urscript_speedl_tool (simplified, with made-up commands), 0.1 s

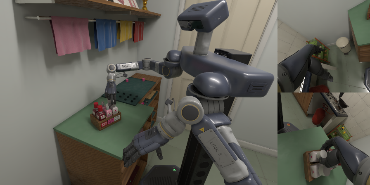R -160 515 863, 0 100 1, 11 0 -99, 25, tips 14 26 124, 24 65 125, 6 66 125, -10 40 60, -21 40 54. L 34 413 328, 0 100 0, 100 0 5, 96, tips 15 12 123, 21 -106 124, 4 -106 125, -13 -107 122, -28 -104 102. Base. Camera 678, 2 45 89, 100 -4 0

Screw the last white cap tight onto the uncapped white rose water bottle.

right: speedl(in_tool([-0.007, 0.001, 0.000, -0.03, -0.01, 1.84]), a=5)
right: rq_move(230)
right: set_thumb([0.002, 0.026, -0.010])
right: set_index([-0.001, -0.011, -0.005])
right: set_middle([0.002, -0.015, -0.003])
right: set_ring([0.000, 0.000, 0.000])
right: set_little([-0.001, 0.006, -0.013])
left: speedl(in_tool([0.000, 0.000, 0.000, 0.00, 0.00, 0.00]), a=5)
left: rq_move(0)
left: set_thumb([0.000, 0.000, 0.000])
left: set_index([0.000, 0.000, 0.000])
left: set_middle([0.000, 0.000, 0.000])
left: set_ring([0.000, 0.000, 0.000])
left: set_little([0.000, 0.000, 0.000])
set_base([0.000, 0.000, 0.00])
